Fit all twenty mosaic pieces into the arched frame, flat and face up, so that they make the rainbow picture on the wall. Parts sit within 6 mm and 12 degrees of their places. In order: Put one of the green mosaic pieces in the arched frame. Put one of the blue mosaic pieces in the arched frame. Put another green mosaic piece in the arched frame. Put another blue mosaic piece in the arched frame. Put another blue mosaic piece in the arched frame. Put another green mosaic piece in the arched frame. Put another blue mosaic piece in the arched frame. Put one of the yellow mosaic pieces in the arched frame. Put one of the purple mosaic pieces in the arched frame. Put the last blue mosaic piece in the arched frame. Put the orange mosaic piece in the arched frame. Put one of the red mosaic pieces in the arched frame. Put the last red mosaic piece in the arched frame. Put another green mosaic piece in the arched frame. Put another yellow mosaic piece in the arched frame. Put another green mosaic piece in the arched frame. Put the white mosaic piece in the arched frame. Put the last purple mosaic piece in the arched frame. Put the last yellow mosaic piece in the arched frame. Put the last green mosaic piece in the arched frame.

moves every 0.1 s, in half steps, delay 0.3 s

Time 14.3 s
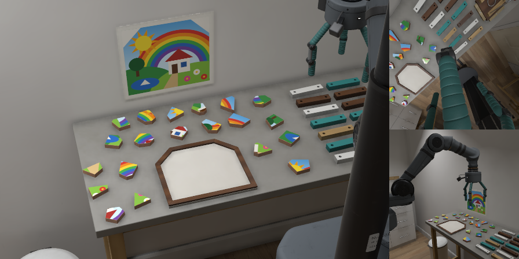C540 R586712559500600501596500528128e585622502

hold
B504500500
B514500500
B527500500
B541501500
B551501500
B558500500
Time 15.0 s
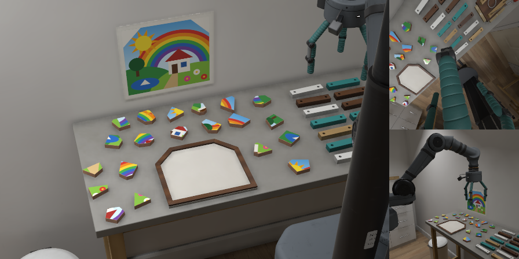C540 R585711562500600501596500528128e584622504

B561500500
B562501499
B559501499
B553501500
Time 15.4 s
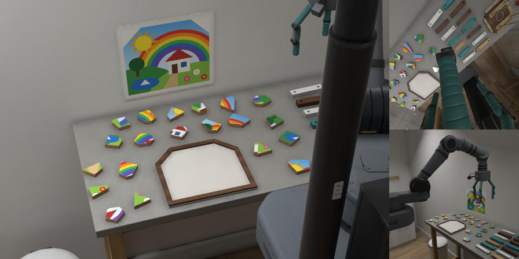C540 R579711581500600501596500528128e578622524

B543501500
B531500500
B518500500
hold
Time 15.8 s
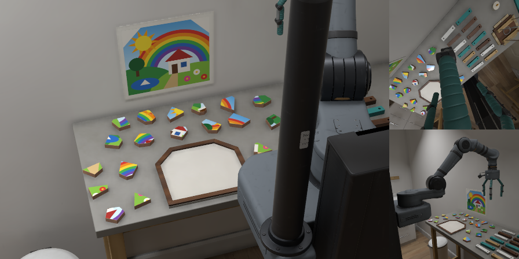C540 R571712609500600500596500527128e571622548

hold
hold
hold
hold
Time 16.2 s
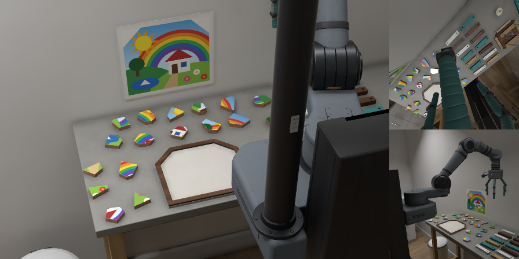C540 R569712615500600500596500527128e568622557

hold
hold
hold
hold
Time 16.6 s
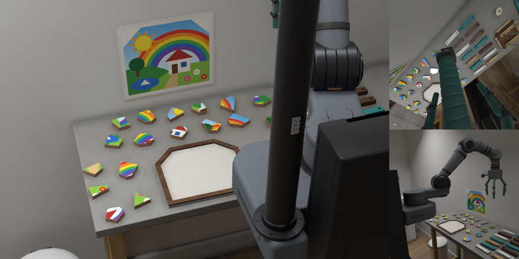C540 R570712614500600501596500527128e569622557

hold
R500504500
R500514500e500514500
R500528500e500530500
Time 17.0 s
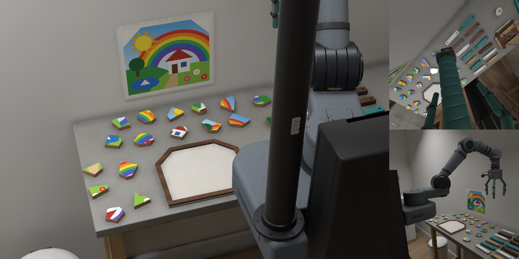C540 R569712614500600501596500527128e568622557

R500540500e500540500
R500546500e500542500
R499552498e500544503
R500548500e498542501
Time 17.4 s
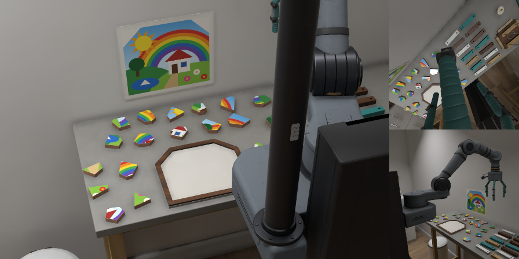C540 R570715614500600501596500527128e568625557

R500542500e500540500
R500540500e500540500
R500538500e500540500
R500538500e500540500
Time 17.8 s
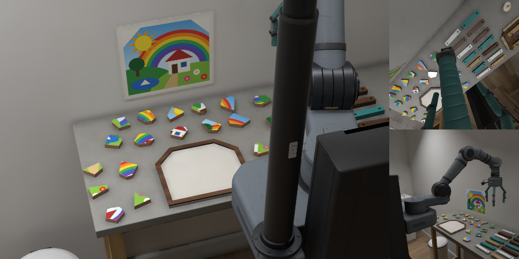C540 R570727614500600500596500527128e568635557

R500540500e500540500
R500538500e500540500
R500538500e500540500
R500540500e500540500
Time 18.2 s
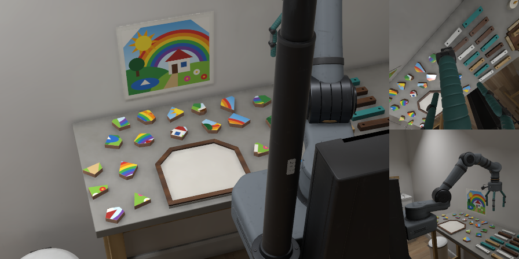C540 R569735614500600501596500527128e568643557

R500540500e500540500
R500538500e500540500
R500540500e500540500
R500540500e500540500
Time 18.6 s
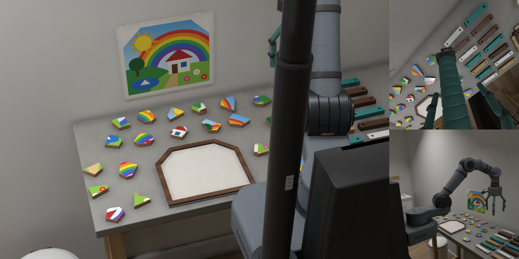C540 R570744614500600501596500527128e568652557

R500534500e502540499
R500522500e500534497
hold
R500502500
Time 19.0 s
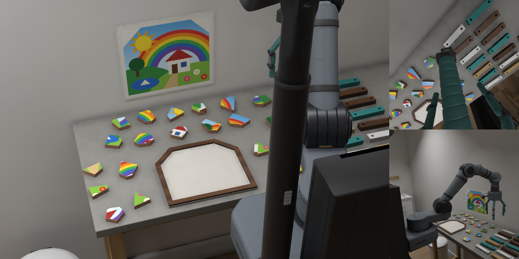C540 R569753614500600500596500527128e568661557

hold
hold
hold
R495504494500502500460
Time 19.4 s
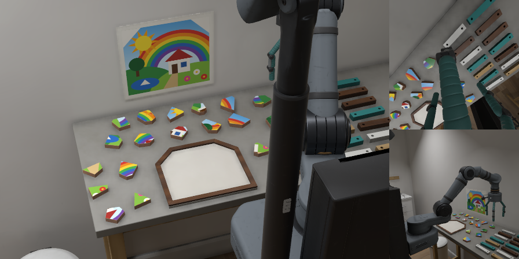C540 R570754614500600501596500527128e568665557

R488508489500504500460
R479520482500506500460
R468536475500508500460
R460550466500512500460
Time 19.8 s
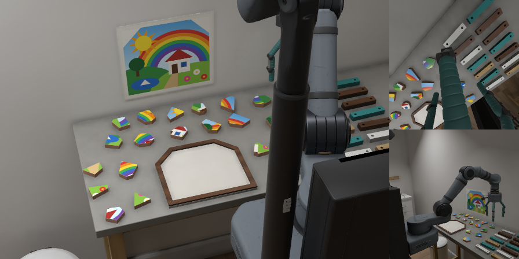C540 R569755614500600501596500527125e568665557

R454558463500514500460
R458560465499512498460
R465558469497510500465
R475544477498508501500
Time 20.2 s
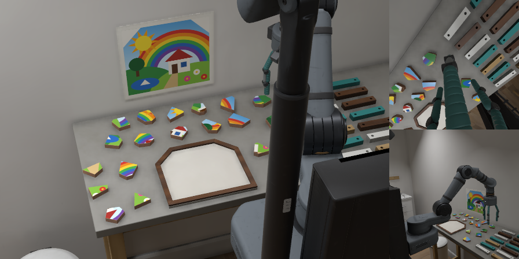C540 R563762609500600501598500521097e564663555

R485528486
R493512492
R499504498500500500500
hold
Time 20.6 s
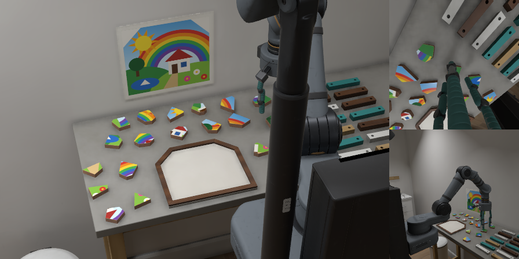C540 R554775602500600500599500512056e559664556

hold
R501512502
R503524503503500500500
R503528503
R501522502
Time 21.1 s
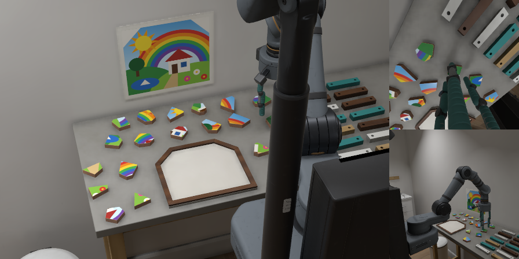C540 R554775602500600500599500512053e558665556

R500516500
R500510500500500500460
R500504500500500500460
R500500500500500500460
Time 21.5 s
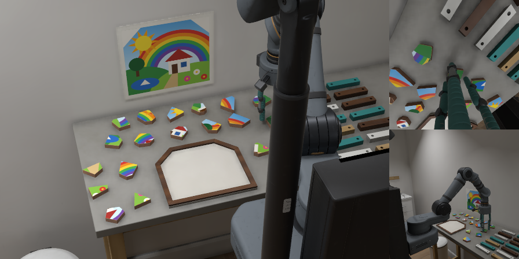C540 R554781602500600501599500512053e558667558

R500500500500500500460
R500500500500500500460
R500500500500500500490
R500500500500500500490
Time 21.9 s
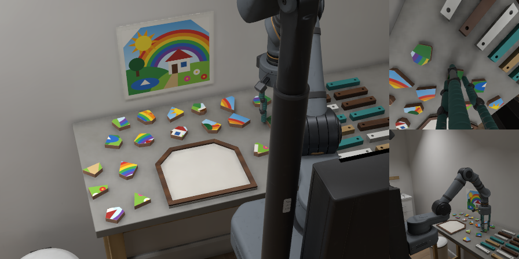C540 R554782602500600501599500512042e558667559

R500500500500500500490
R500498500
R500486500
R500472500
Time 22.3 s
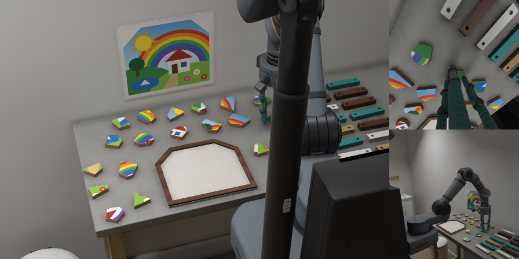C540 R554782602500600501599500512041e558667559

R495460494500504500500
R485456486500512500500
R467468471499526498500
R448484452497542500500
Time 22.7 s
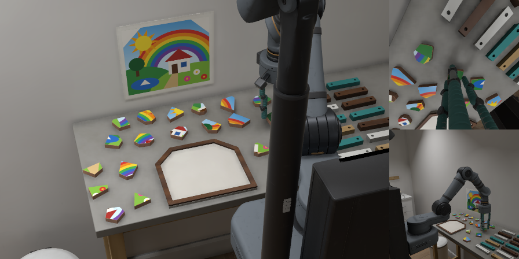C540 R554779602500600501599500512041e558666557

R427494434500558500500
R412498420500572500500
R405498416499576498500
R404500414497578500500
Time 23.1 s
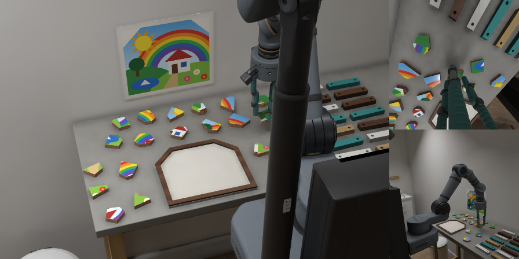C540 R546772594500600501599500487041e554661550

R407500414498578501500
R407500414500578500500
R404500414500578500500
R404500414500578500500
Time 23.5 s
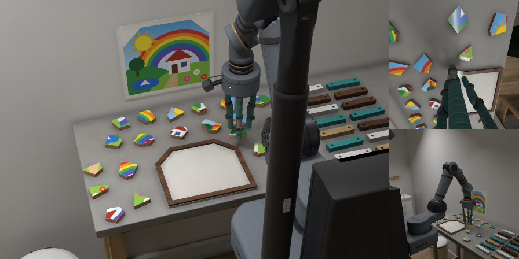C540 R528772578500600501581500442041e540656538

R405502416498578501500
R408504416498576501500
R415510423500570500500
R427514434500560500500
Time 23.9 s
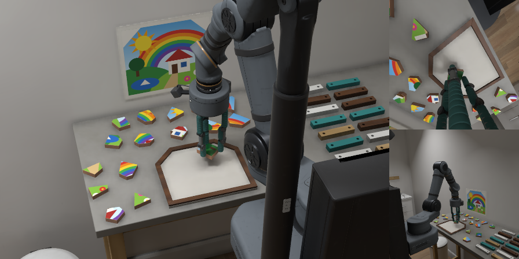C540 R504772557500600501529501404041e526654524

R448514455498544501500
R469510474498528501500
R487504488
R496500495500504500500
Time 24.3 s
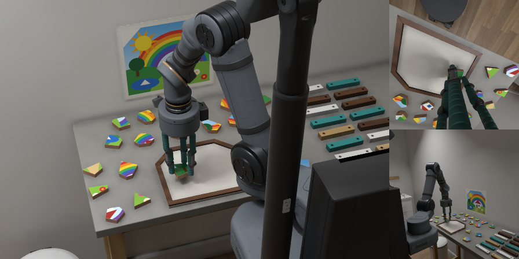C540 R487774541500600501481501402041e513655513

R500500500
hold
hold
hold
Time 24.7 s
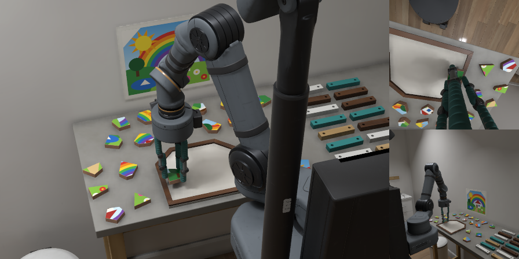C540 R484775539500600500472500404041e510656512

R498500501
R496504501501502502500
R494506502
R497506503
R500508500
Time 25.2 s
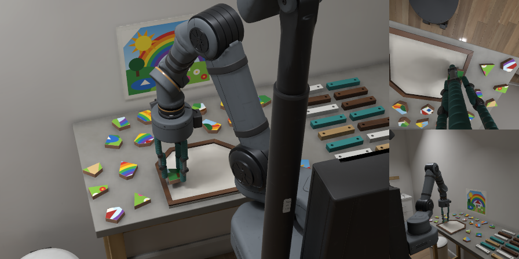C540 R484775539500600500472500404041e509656512

R500508500
R500508500
R500508500
R500508500
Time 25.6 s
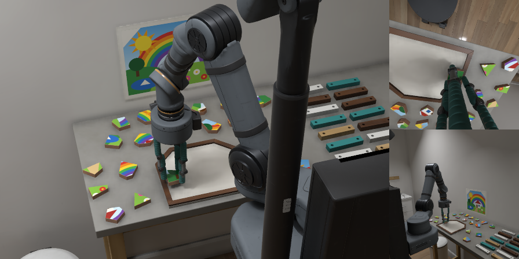C540 R483777540500600501472501404041e508656513

R500508500
R500506500500500500508
R500504500
R500502500
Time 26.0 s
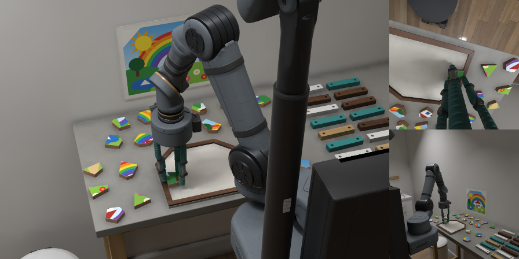C540 R483779540500600501472501404041e507657514

hold
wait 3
R500500500500500500510
R500500500500500500506
hold
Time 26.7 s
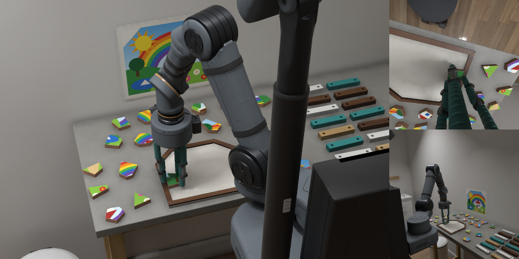C540 R483780540500600501472501404042e507658514

hold
R500494500
R500480500
R505466503500498500515
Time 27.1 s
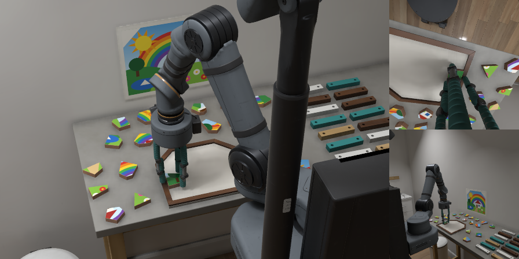C540 R483780540500600501472501404048e507658514

R516456510500494500500
R536460519500488500500
R562476531500480500500
R583492544499472498500
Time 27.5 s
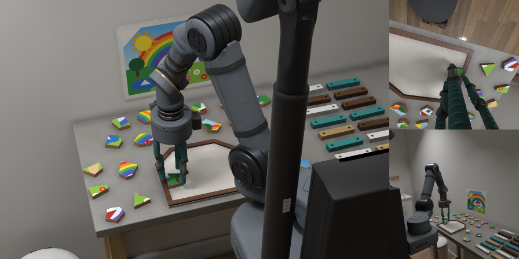C540 R483777540499600501472501404048e509656512

R598498552499466498500
R604500555500462500500
R607500556500462500500
R607500556499462498500
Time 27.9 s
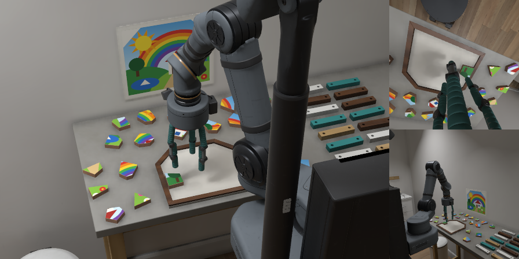C540 R493770545499600501483501401063e520653513

R607500556500462497500
R607502556502462499500
R607500556502462499500
R608502557502462499500
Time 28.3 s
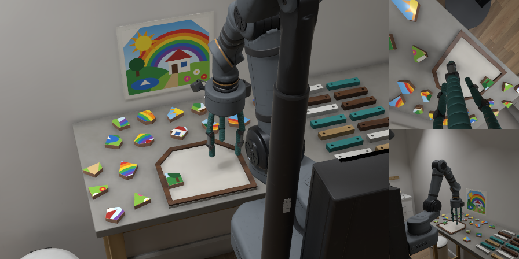C540 R519770558499600500514500401063e534651522

R607508556500462500500
R600518554499464498500
R589528547502468499500
R568532536502474499500
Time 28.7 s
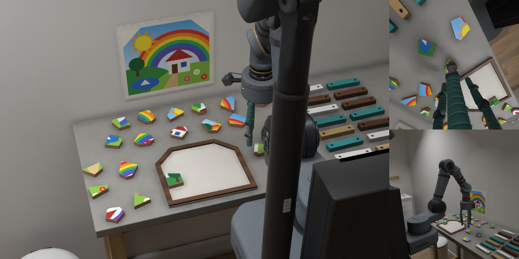C540 R542770570499600501542501409063e548652531

R547526523502484499500
R525516513502492499500
R507508505502496499500
R501502502
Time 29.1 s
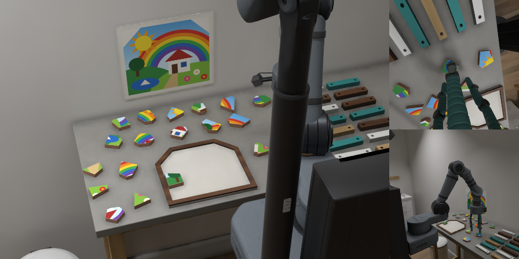C540 R562776580499600500562500421063e560656543

hold
hold
R497508500
R497514500
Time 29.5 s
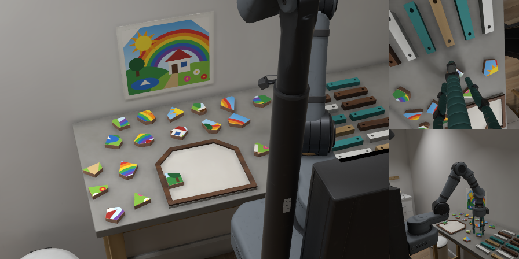C540 R565778582500600500565500424063e562658546

R497516500
R499514498
R500510500
R500506500500500500460
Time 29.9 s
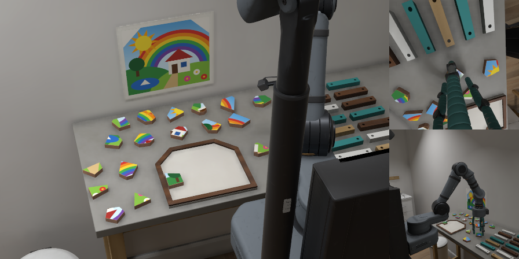C540 R565779582500600500565500424063e562658547

R500502500500500500460
R500500500500500500460
R500500500500500500460
R500500500500500500490
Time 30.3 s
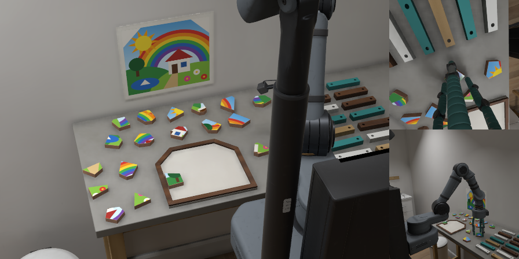C540 R565782582500600500565500424062e562659548

R500500500500500500490
R500500500500500500490
hold
R500498500
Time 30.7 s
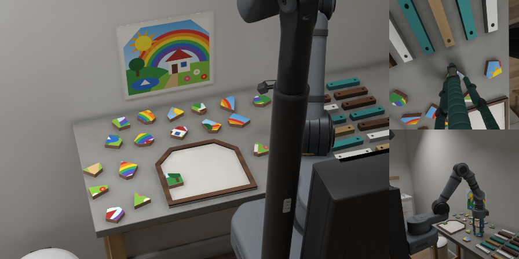C540 R565782582500600500565500424052e562659548

R498488501
R497472500
R493460495500498500500
R485456489500496500500
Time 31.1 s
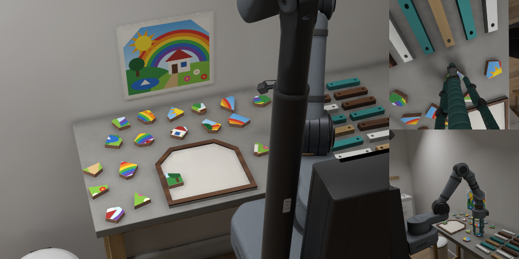C540 R565782582500600500565500424051e562659548

R465468475500488500500
R442484461500480500500
R417494445500472500500
R402498434497466500500
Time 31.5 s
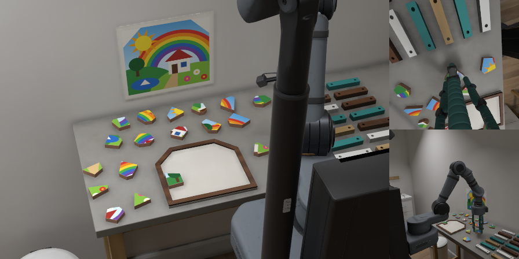C540 R563774581500600501566501425051e561655542

R396500429497464500500
R396500429498464501500
R396500429498464501500
R396500429498464501500
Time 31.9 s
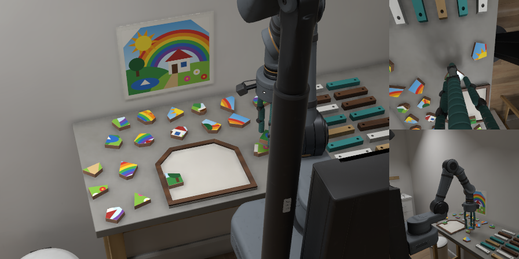C540 R546772570500600501580500440051e551652532

R394500430498464501500
R396500429498464501500
R396502429500464503500
R396504432500464503500
